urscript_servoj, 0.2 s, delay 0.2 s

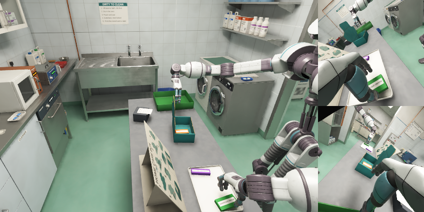R joints 70 37 -51 54 105 -88 -84, 782 -299 146, -1 15 -99, -5 99 15, 119, tips 22 -14 152, 30 129 154, 6 130 155. L joints 33 78 -43 94 115 -55 -71, 531 500 60, 1 -2 -100, -40 91 -2, 67, tips 21 -14 153, 30 -102 155, 6 -101 154. Torso joints 562. Base. Camera 823 1062 843, 7 -87 -50, -100 -9 1
servoj([1.2220, 0.6492, -0.8915, 0.9429, 1.8376, -1.5389, -1.4660]) # right
rq_move(0) # right
set_thumb([0.022, -0.014, 0.152]) # right
set_index([0.030, 0.129, 0.154]) # right
set_middle([0.006, 0.130, 0.155]) # right
servoj([0.5728, 1.3657, -0.7493, 1.6391, 2.0125, -0.9578, -1.2390]) # left
rq_move(112) # left
set_thumb([0.021, -0.014, 0.153]) # left
set_index([0.030, -0.102, 0.155]) # left
set_middle([0.006, -0.101, 0.154]) # left
set_torso([0.562])
set_base([0.000, 0.000, 0.0000])

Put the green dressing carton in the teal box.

servoj([1.2219, 0.6475, -0.8921, 0.9391, 1.8374, -1.5396, -1.4677]) # right
servoj([0.5665, 1.3561, -0.7520, 1.6305, 2.0036, -0.9532, -1.2438]) # left
rq_move(111) # left
set_thumb([0.021, -0.015, 0.153]) # left
set_index([0.029, -0.101, 0.155]) # left
set_middle([0.006, -0.102, 0.154]) # left
set_base([0.000, 0.000, -0.0001])
